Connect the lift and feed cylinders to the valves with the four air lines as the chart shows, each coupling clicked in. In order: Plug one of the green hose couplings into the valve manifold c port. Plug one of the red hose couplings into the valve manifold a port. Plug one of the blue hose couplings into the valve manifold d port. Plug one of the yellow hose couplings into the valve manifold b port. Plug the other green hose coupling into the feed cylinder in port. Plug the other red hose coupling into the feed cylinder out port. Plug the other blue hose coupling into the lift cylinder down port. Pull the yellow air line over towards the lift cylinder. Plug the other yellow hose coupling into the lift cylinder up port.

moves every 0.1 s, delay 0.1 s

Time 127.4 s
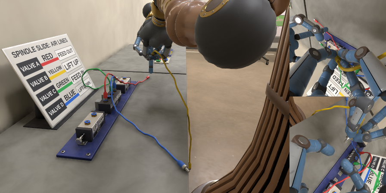C522 R508549501501564423400500498027t500477663i651500653m500524662r356500660e605504595 L508547478489577562571550451007t500513678i513497678m496487678r487501678e532507333

R486486529499503504500i496500503 L484505491488503500500
R478491523498505507500i499500501 L479507489485504501500
R469498517497507510500i501500499e501507494 L478508488483505501500
R465503511497508511500 L478508488483504501500
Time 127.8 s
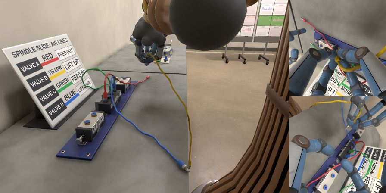C522 R500544513491562422400491504027t500477663i644500660m500524662r356500660e607504595 L501550474491588547568540438007t500513678i513497678m496487678r487502678e518498339

R466505507497508511500i502500498 L478507488483504501500
R473504505498507510500 L478508488483504501500e467472525
R482502503499506507500 L478508488483504501500
R490501501499504504500 L478508488483504501500
